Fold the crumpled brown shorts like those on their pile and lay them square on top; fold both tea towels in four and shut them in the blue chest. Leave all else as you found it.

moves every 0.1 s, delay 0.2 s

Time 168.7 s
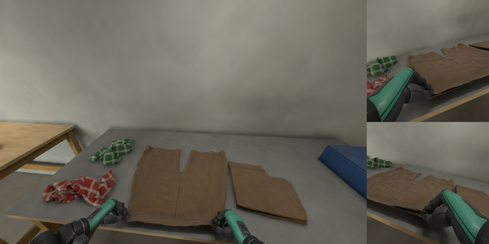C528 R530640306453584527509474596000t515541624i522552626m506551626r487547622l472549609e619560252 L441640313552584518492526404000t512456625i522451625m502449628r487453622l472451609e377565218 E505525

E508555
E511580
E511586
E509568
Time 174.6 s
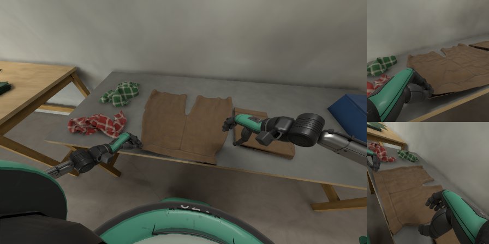C551 R552601319482598506471489595050t515514625i521579625m504579625r487580621l472582609e625552230 L447631321553584516486526405000t512456625i522451625m502449628r487453622l472451609e377556229 E508548

R550483526508528492500e497510497
R544483520508525494500e497509498
R537484514508520495500e498507497
R527488508506515496500e498506498
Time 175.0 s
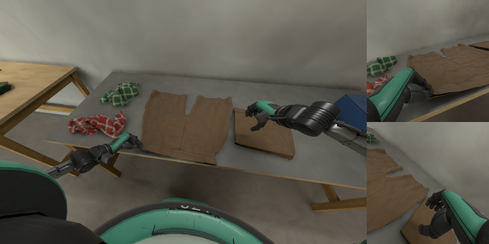C551 R573594331499598520508480598050t515514625i521579625m504579625r487580621l472582609e624556229 L447631321553584516486526405000t512456625i522451625m502449628r487453622l472451609e377556229 E508548

R516492504504509498500e499503498
R507496502502504499500
hold
hold
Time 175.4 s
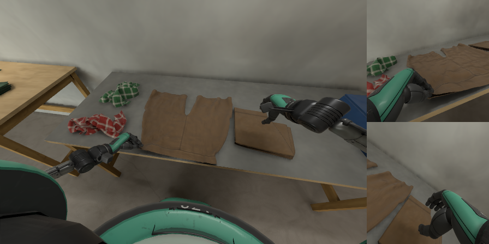C551 R582591333505597525522474594050t515514625i521579625m504579625r487580621l472582609e623557228 L447631321553584515486526405000t512456625i522451625m502449628r487453622l472451609e377556229 E508548

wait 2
L500500500
L501500500 B500500501
L501500500500501501500 B500500502
L502500501 B501500503
L504500501500501500500 B501501504
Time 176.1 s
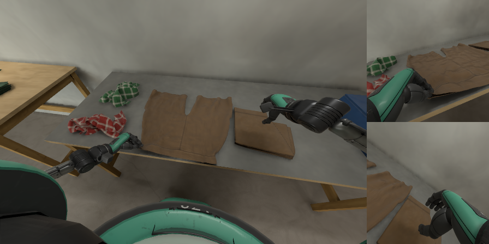C551 R582591333506597525522474594050t515514625i521579625m504579625r487580621l472582609e623557228 L447631321553584515486526405000t512456625i522451625m502449628r487453622l472451609e377556229 E508548

L505500501 B501501506
L505500501500501500500 B501501507
L506499501500502500500 B502501509
L507499501 B502501510
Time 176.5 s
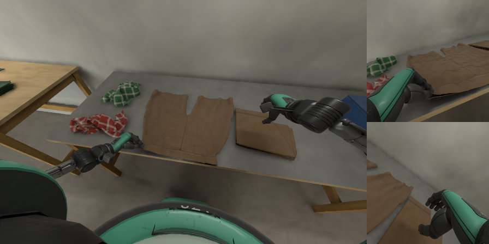C551 R582591333506597525522474594050t515514625i521579625m504579625r487580621l472582609e623557228 L448632321552584515485526405000t512456625i522451625m502449628r487453622l472451609e377557230 E508548

L508500502500502500500 B502501511
L509500502500503500500 B502501512
L510499502500503500500 B502502513
L510499502499503500500 B503502514
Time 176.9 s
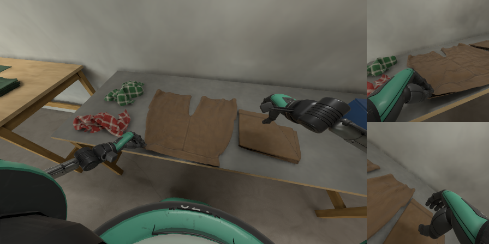C551 R582591333506597525522474594050t515514625i521579625m504579625r487580621l472582609e623557228 L451632321553584513482527405000t512456625i522451625m502449628r487453622l472451609e377558233 E508548

L511500501499503500500 B503502515
L512500502500503500500 B503502516
L514500502500503500500 B503502518
L514499502500504500500 B504502518
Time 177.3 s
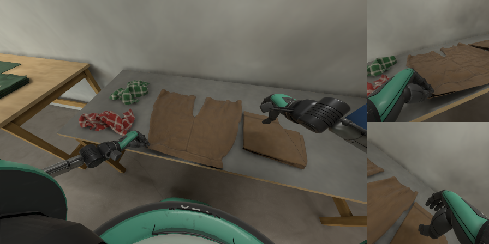C551 R582591333506597525522474594050t515514625i521579625m504579625r487580621l472582609e623557229 L456631322553584510478526406000t512456625i522451625m502449628r487453622l472451609e377559236 E508548

L514500501500504500500 B504502519
L515500502500504500500 B504503520
L516500501500504499500 B504503521
L516499501500504499500 B504503522
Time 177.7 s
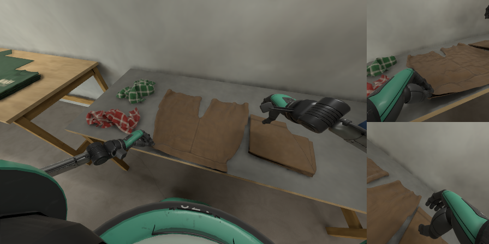C551 R582591333506597525522474594050t515514625i521579625m504579625r487580621l472582609e623557229 L462632323554584508473526407000t512456625i522451625m502449628r487453622l472451609e378561240 E508548

L517499501500505500500 B504502523
L518499501500505500500 B504503524
L518499500500505500500 B504503523
L518500500500505500500 B504503524
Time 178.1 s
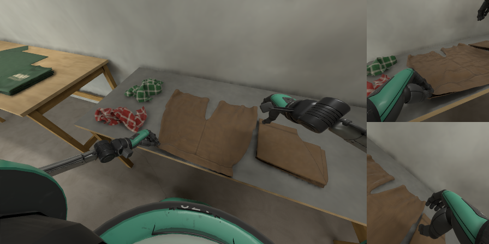C551 R582591333506597525522474594050t515514625i521579625m504579625r487580621l472582609e623557229 L469631323554584505467526409000t512456625i522451625m502449628r487453622l472451609e379563246 E508548

L519500500500505500500 B505503525
L520500499500505500500 B505503526
L520499499499505500500 B505503526
L519500499499505500500 B504503526
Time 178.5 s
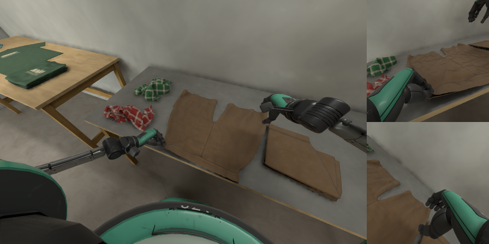C551 R582591334506597526522474594050t515514625i521579625m504579625r487580621l472582609e623557229 L477631323555584501461527412000t512456625i522451625m502449628r487453622l472451609e382566251 E508548

L520499498500505500500 B505503526
L520500497500505500500 B505503526
L520499497500505500500 B505503527
L521500498500505500500 B505504527
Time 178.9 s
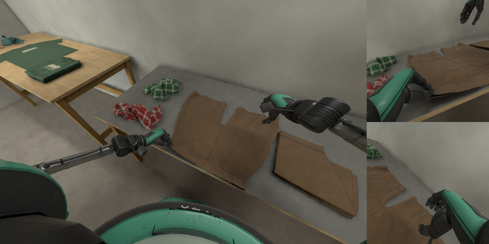C551 R582591334506597525522474594050t515514625i521579625m504579625r487580621l472582609e623557229 L485631322554584497454526415000t512456625i522451625m502449628r487453622l472451609e384569255 E508548

L520499497500505500500 B505504527
L520499496500506500500 B505504526
L520500495500506500500 B505503527
L520500495500505500500 B505503527
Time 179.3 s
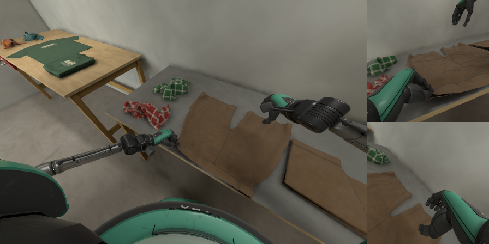C551 R582591333506597525522474594050t515514625i521579625m504579625r487580621l472582609e623557229 L493631321554584493448526418000t512456625i522451625m502449628r487453622l472451609e388572259 E508548

L520499495500505500500 B505503526
L519499495500505500500e509505511 B505503525
L519499495500505499500 B505503525
L518500495500505500500 B504503526
